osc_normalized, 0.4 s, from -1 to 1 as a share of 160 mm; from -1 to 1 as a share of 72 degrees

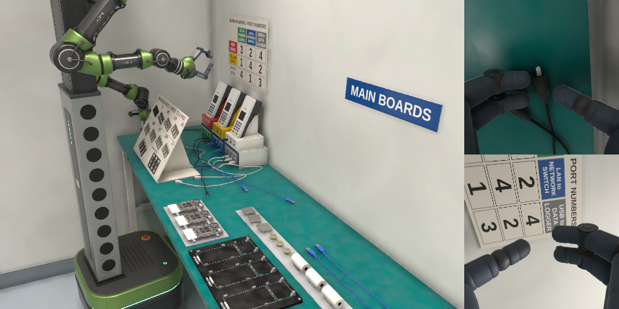R 387 -231 1263, 98 -4 20, -20 1 98, 21, tips 0 -20 129, 12 18 131, -12 19 131. L 250 273 809, 0 0 -100, 44 90 0, 21, tips 0 19 129, 12 -19 130, -12 -18 131. Base. Camera -471 -1793 1557, 48 79 -38, 85 -52 0

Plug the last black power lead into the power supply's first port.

[0.000, 0.000, 0.000, 0.000, 0.000, 0.000, 0.67, 0.000, 0.000, 0.000, 0.000, 0.000, 0.000, 0.000, 0.000, 0.000, 0.001, -0.004, -0.022, 0.000, 0.000, 0.000, 0.69, 0.000, -0.012, 0.004, 0.000, 0.013, 0.000, 0.000, 0.017, -0.001, 0.000, 0.000, 0.000]
